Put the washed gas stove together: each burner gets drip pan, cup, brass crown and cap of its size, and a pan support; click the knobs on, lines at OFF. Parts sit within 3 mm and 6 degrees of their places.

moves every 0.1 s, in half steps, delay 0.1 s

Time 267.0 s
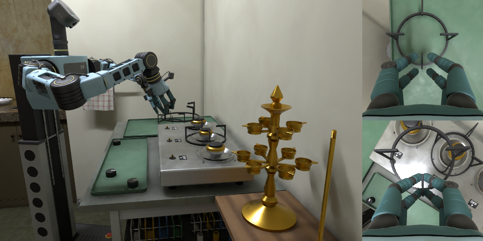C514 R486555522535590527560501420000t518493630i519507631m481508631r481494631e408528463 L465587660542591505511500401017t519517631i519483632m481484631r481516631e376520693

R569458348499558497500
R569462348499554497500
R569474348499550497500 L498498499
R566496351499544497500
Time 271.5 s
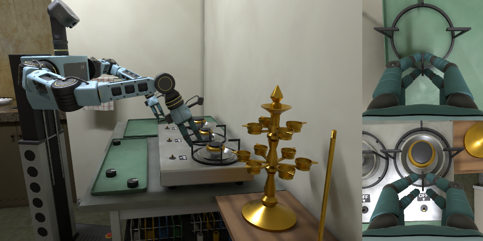C514 R509571471545589504508501400019t518482631i519517631m481518631r481483631e408530463 L466596660542591504510500400001t519509632i519491631m481491631r481509631e379520693

R393512473499506521500 Lt500491496i500512494m500510495r500490495
R366530466499510534500i500501500 L498496499t500483492i500523488m500520489r500478488
R348542462499514546500 L498490499t500478488i500530481m500528481r500470480
R341550460499516554500 L499478496
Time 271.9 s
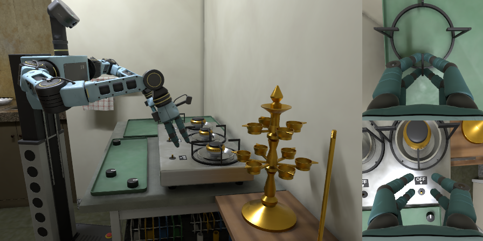C514 R496571468538593502505500400033t518476631i519525631m481525631r481476631e399530455 L466596660542591504510500401000t518507631i519492630m481493631r481508631e379520693

R339558459501516555500 L504460482r500472481
R345568459500514551500 L513442462
R368576465502510539500 L524430428
R396578472502506526500 L536422398501500498500
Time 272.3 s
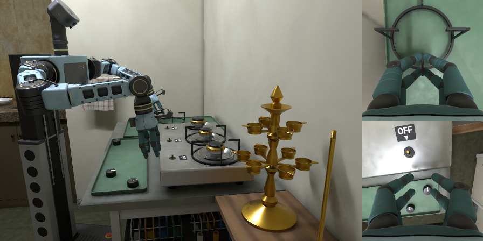C514 R471580461512599499497500400033t518476631i519525631m481525631r481476631e389530448 L466591658542591504510500401000t518506631i519493630m481493630r481507630e380520693

R432572482 L544424373
R460562489 L547430364
R478544495 L549436358e640490452
R488528498e496502499 L550440356e639482437
